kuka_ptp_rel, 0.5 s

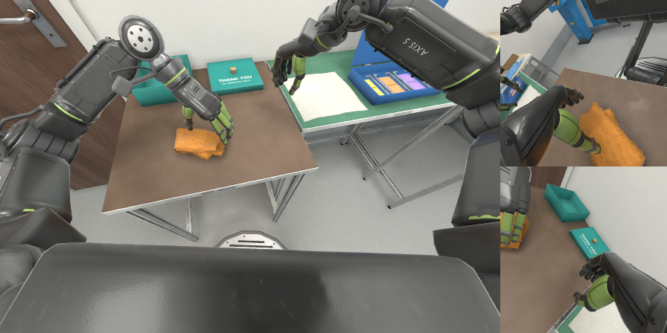R joints 93 38 -75 98 -97 71 -161, 524 -82 133, 0 1 -100, 74 68 1, 34, tips 15 22 124, 21 71 126, 4 72 125, -12 72 122, -28 74 109. L joints 71 43 -55 105 107 -93 -47, 401 130 69, 2 6 -100, 32 94 6, 94, tips 15 8 124, 21 -102 125, 4 -101 125, -13 -102 122, -27 -98 106. Torso joints 265. Base. Camera 90 2 418, 51 2 -86, 3 -100 0

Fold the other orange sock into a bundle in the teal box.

R: GRIP(34.1)
L: PTP_REL {A1 -4.87, A2 1.06, A3 -1.49, A4 1.23, A5 -4.11, A6 3.83, A7 -1.25}
L: GRIP(95.4)
